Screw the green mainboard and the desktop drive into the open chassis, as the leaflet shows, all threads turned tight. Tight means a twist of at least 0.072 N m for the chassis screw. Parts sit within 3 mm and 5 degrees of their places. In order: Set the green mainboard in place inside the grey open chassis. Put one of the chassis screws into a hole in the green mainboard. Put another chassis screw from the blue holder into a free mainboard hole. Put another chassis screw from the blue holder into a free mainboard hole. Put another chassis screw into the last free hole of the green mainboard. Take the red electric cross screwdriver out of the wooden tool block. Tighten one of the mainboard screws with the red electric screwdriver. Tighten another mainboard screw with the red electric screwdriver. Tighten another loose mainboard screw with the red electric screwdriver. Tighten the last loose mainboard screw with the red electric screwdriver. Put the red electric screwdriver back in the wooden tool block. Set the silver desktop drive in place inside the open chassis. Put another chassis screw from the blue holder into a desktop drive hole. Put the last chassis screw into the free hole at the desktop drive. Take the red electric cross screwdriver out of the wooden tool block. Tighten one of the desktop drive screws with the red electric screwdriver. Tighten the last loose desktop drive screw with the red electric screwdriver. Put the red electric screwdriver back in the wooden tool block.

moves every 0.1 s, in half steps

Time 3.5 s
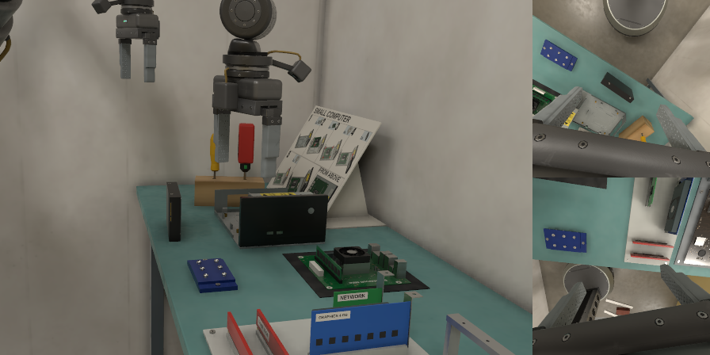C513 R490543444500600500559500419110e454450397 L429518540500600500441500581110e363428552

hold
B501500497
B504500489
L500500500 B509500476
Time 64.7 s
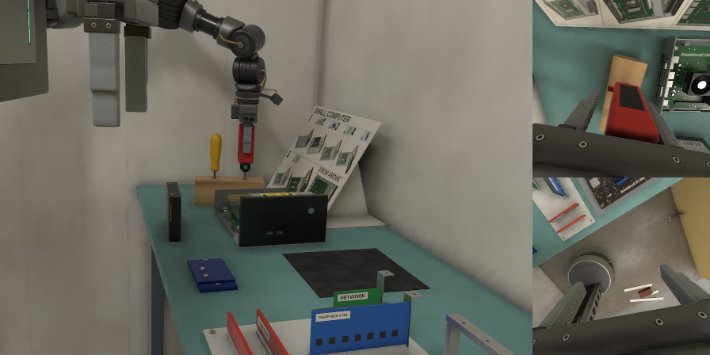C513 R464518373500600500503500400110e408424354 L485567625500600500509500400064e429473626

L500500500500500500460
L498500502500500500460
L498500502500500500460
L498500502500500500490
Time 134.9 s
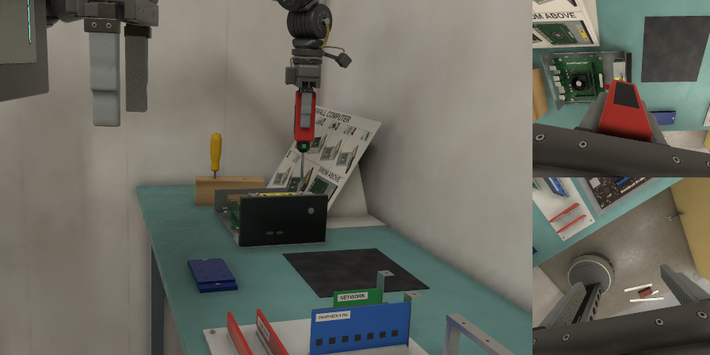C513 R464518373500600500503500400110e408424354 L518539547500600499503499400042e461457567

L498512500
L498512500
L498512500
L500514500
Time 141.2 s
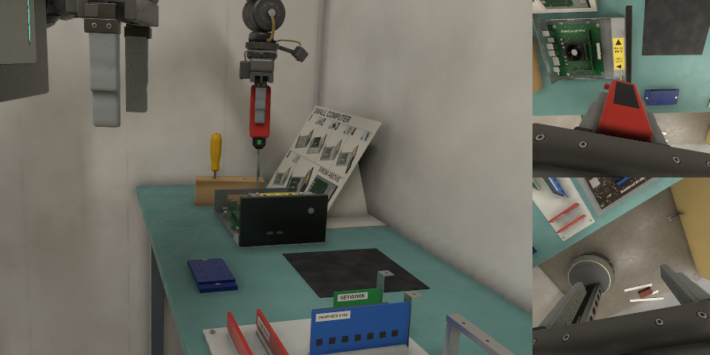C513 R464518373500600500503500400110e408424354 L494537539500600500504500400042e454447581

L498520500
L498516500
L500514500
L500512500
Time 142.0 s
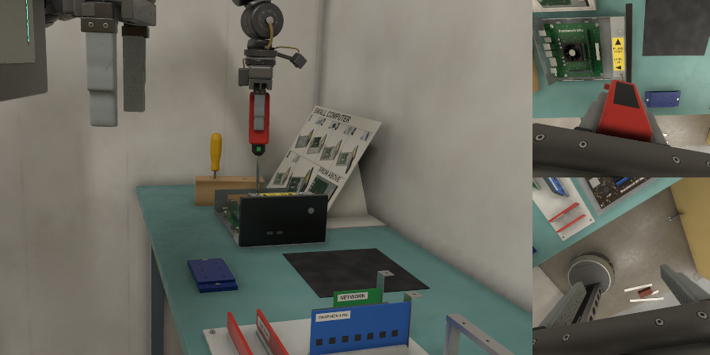C513 R463518372500600500503500400110e408424354 L494540539501600500504500400042e455449582

hold
hold
L500516502
hold
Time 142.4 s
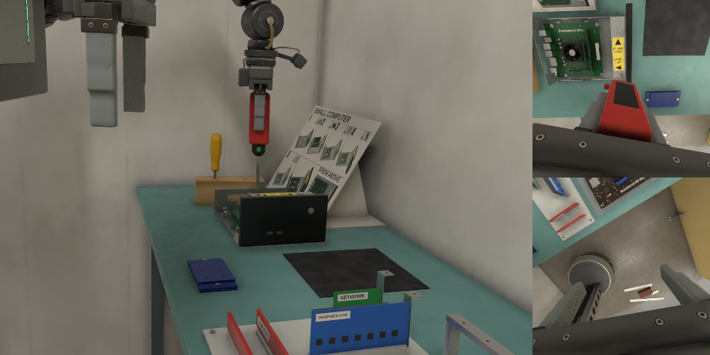C513 R463518372500600500503500400110e408424354 L494540539501600500504500400042e455449581

L500518502
hold
hold
hold
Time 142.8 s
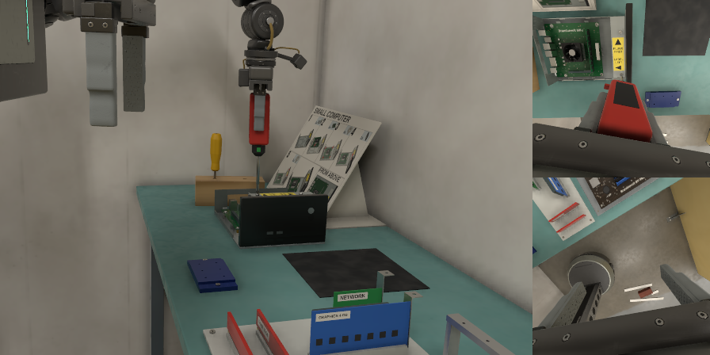C513 R463518372500600500503500400110e408424354 L494541539501600500504500400042e455450581

hold
hold
hold
hold
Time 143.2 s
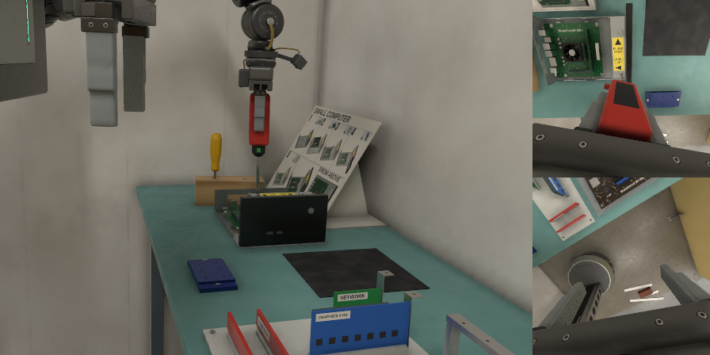C513 R463518372500600500503500400110e408424354 L494541539501600500504500400042e455450581

hold
hold
hold
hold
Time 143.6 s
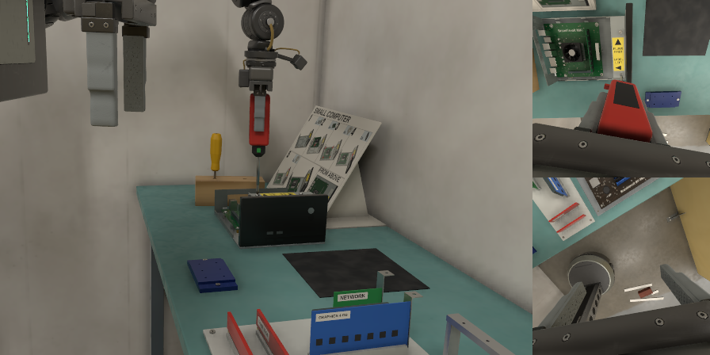C513 R463518372500600500503500400110e408424354 L494541539501600500504500400042e455450581

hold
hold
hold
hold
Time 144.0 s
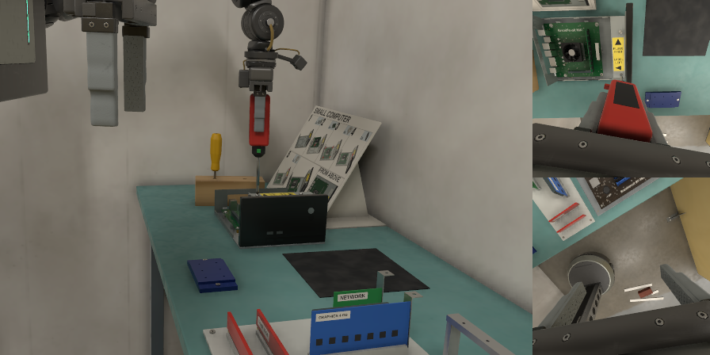C513 R463518372500600500503500400110e408424354 L494541539501600500504500400042e455450582

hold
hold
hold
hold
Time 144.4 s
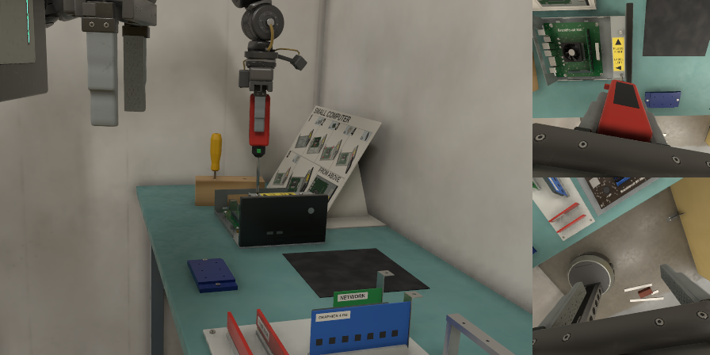C513 R463518372500600500503500400110e408424354 L494541539501600500504500400042e455450582

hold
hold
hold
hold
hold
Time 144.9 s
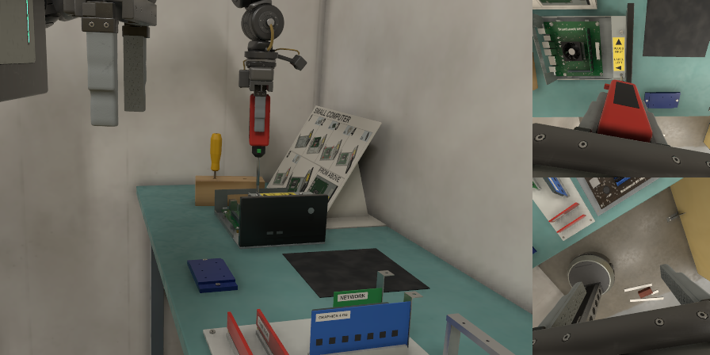C513 R463518372500600500503500400110e408424354 L494541539501600500506500400042e455450582

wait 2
L498508502
L498506502
L500502500500498500500
L500498500500490500500
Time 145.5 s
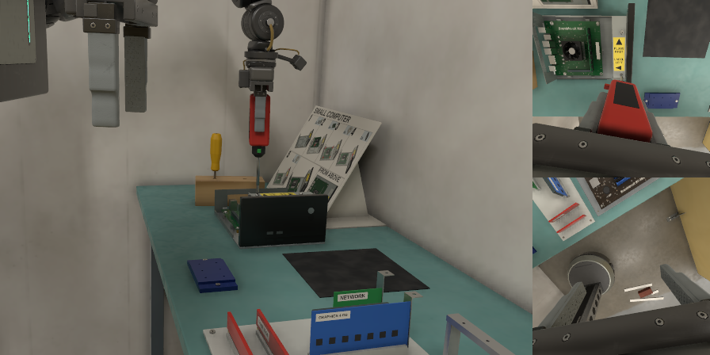C513 R464518372500600500503500400110e408424354 L494541539501600500508500400042e455450582

L500498500500478500500
L500496500500472500500
L500490500500474500500
L498484502500482500500
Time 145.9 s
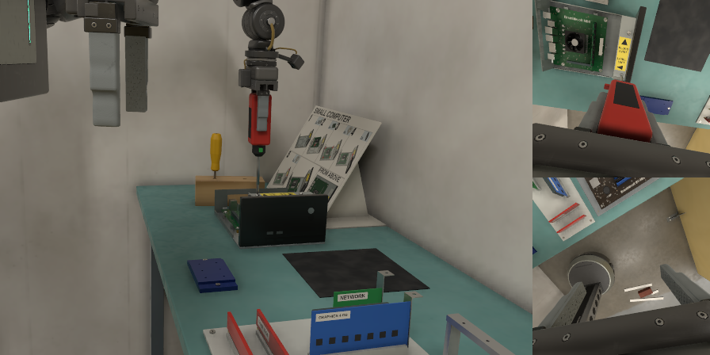C513 R464518373500600500503500400110e408424354 L494541539500600500523500403042e455451582

L497472508
L496466520
L491474551500504500500
L486490584500506500500
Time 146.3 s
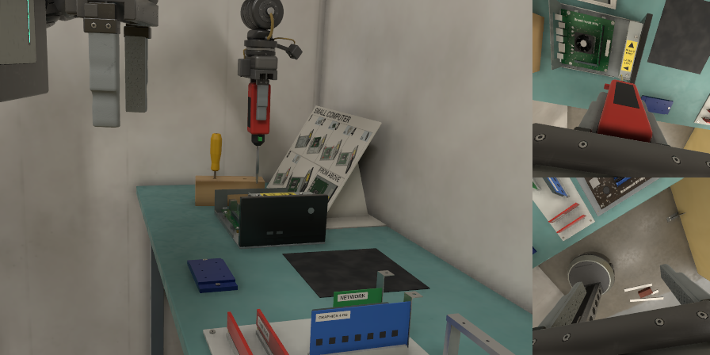C513 R464518372500600500503500400110e408424354 L493535545501600500526500403042e453448586

L482506610500508500500e461500580
L483512618500508500500e457502580
L483516618500510500500e455506577
L483514616500510500500e453508573
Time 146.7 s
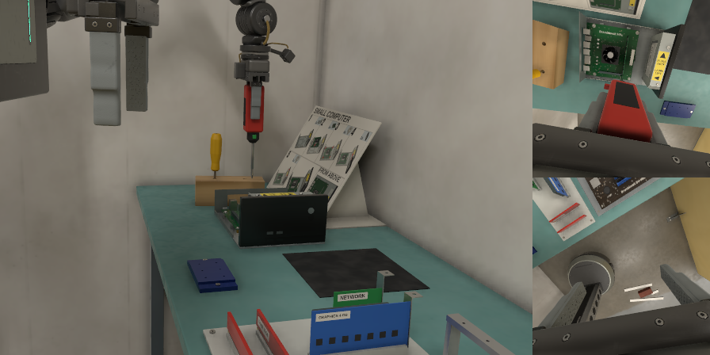C513 R464517373500600500503500400110e408424354 L490538566501600500521500402042e444448602

L481516614500510500500
L481514614500508500500
L481516618502508500500
L483516618502508500500
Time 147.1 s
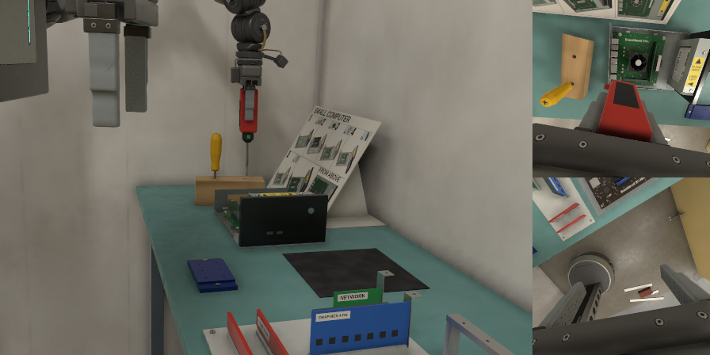C513 R464518373500600500503500400110e408424354 L486542592500600500513500401042e434452616

L483516618500510500500
L483514616500510500500e458514542
L483514612500508500500e465518535
L484514604502508500500e471524531
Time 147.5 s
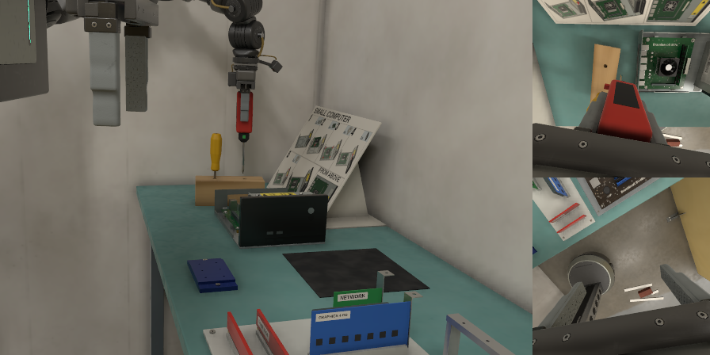C513 R464518373500600500503500400110e408424354 L483545615500600499507499400042e426455625

L487512578502506500500
L492508547
L498502520500502500500
hold
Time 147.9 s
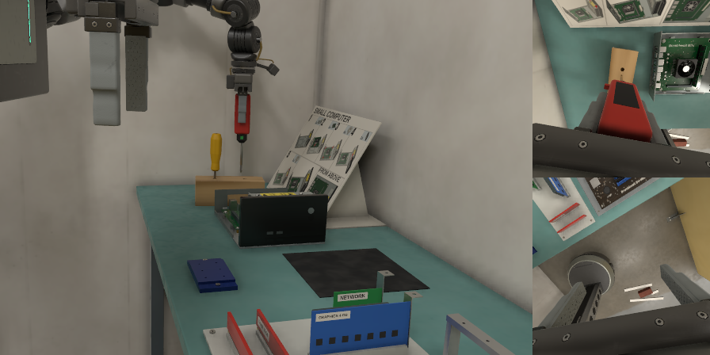C513 R464517373500600500503500400110e408424354 L482547625500600500505500400042e423458628

hold
hold
hold
L504502500
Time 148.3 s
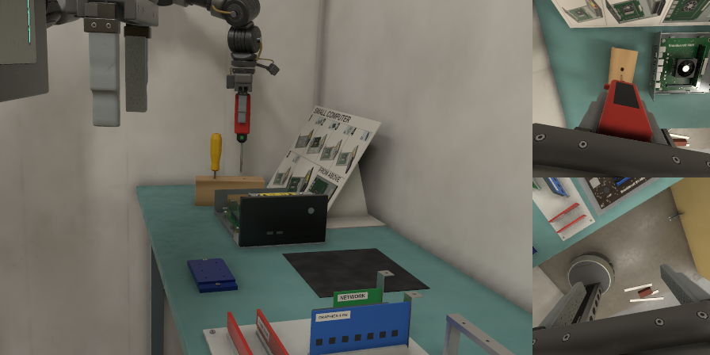C513 R464518373500600500503500400110e408424354 L482547625500600500505500400042e423458628

L510508499
L512516499
L512522499
L506528499e508528501
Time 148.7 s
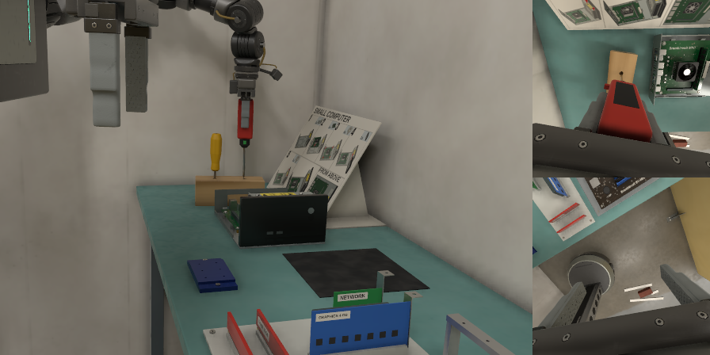C513 R464518373500600500503500400110e408424354 L484551624500600500505500400042e426460626

L502532500
L498544502
L500554500
L500556500e508544501
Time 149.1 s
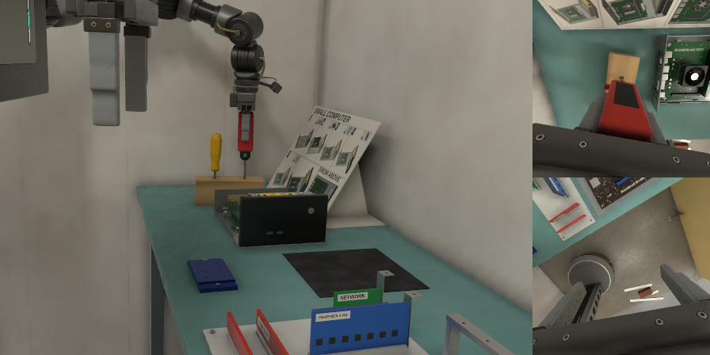C513 R464517373500600500503500400110e408424354 L484561625500600500505500400042e427467627

L500548498
L498532498
L498518500
hold
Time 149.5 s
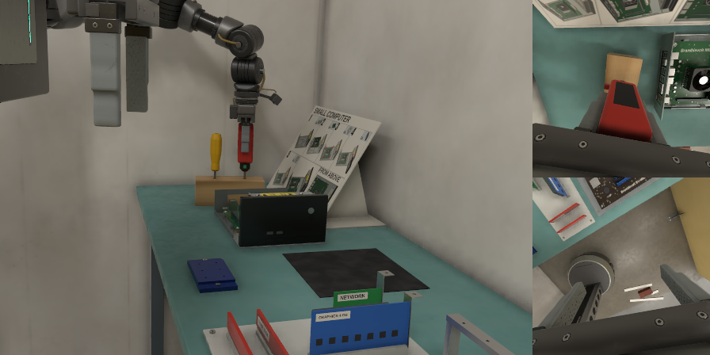C513 R464518373500600500503500400110e408424354 L484567625500600500505500400042e428473627

hold
hold
hold
L500500498500500500524
hold
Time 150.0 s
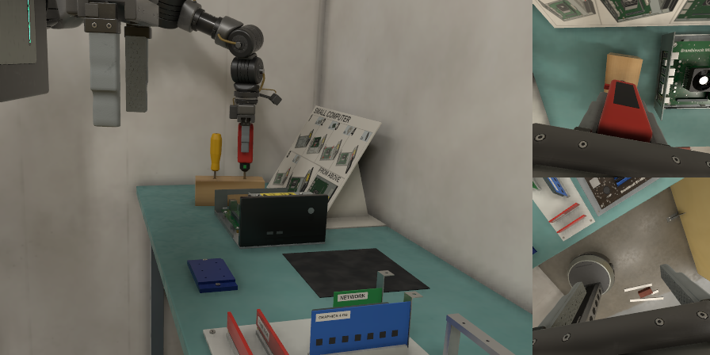C513 R464518373500600500503500400110e408424354 L484567625501600500505500400042e428473627

hold
hold
hold
hold
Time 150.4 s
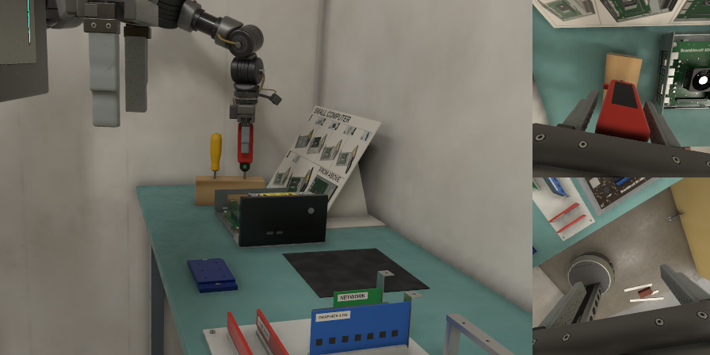C513 R464518373500600500503500400110e408424354 L484567624500600500505500400066e428473627

hold
hold
L498480500
L498460500
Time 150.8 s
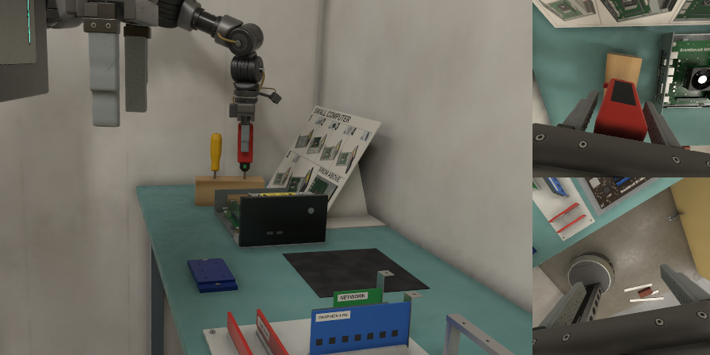C513 R464518373500600500503500400110e408424354 L484565625501600500505500400066e428472627

L500432500
L498416500
L496408496
L487412491
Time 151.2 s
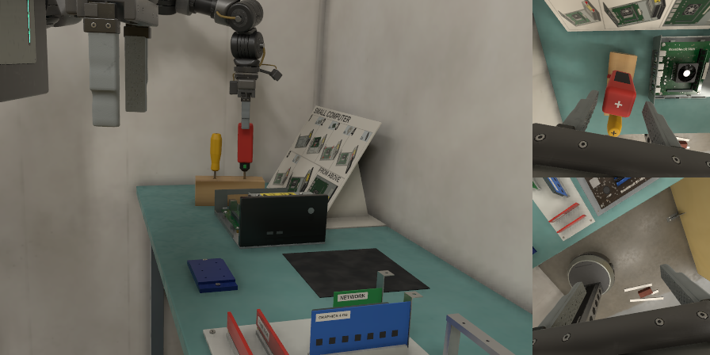C513 R464518373500600500503500400110e408424354 L484549624501600500505500400066e425465628

L470428481e473456509
L453444472e459456516
L438456464e452466521
L436460462e452474521
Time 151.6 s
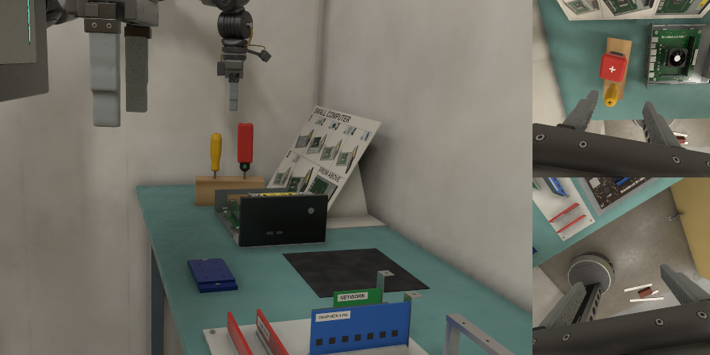C513 R464518373500600500503500400110e408424354 L474538618501600500505500400066e417457631

L447468467e461476514
L461478476e473480509
L479490486
hold
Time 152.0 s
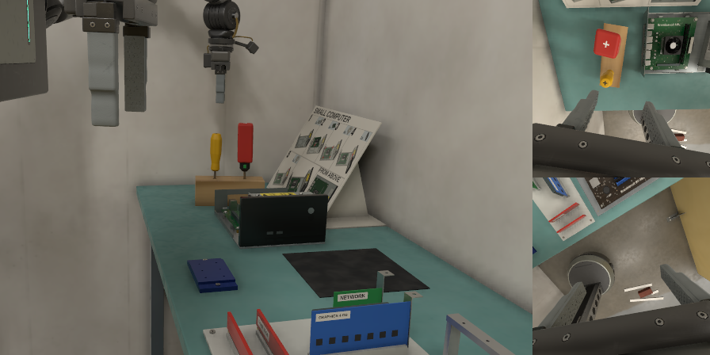C513 R464518372500600500503500400110e408424354 L467534614501600500505500400066e411453634

L500500498
hold
hold
hold
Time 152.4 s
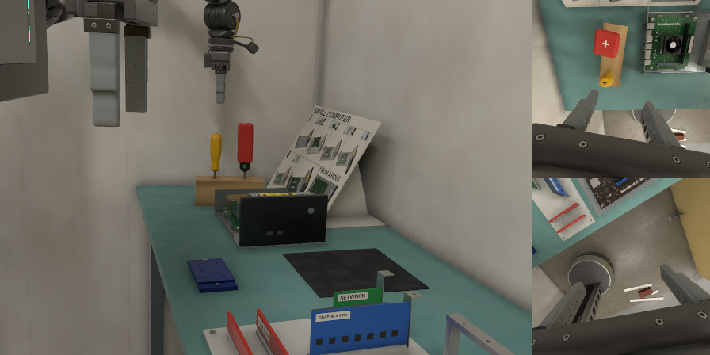C513 R464518373500600500503500400110e408424354 L467534614500600500505500400066e411453633

hold
hold
hold
hold
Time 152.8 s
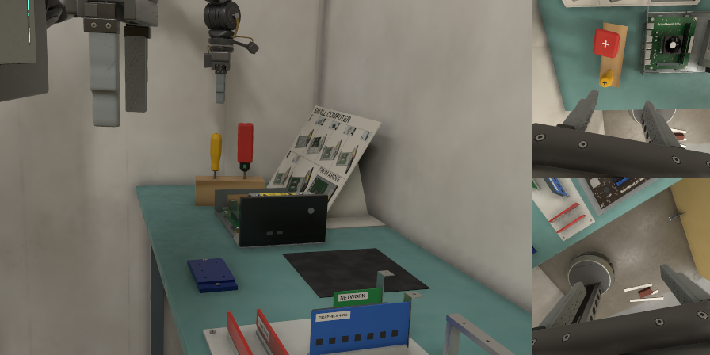C513 R464518373500600500503500400110e408424354 L467534614500600500505500400066e411453633

done
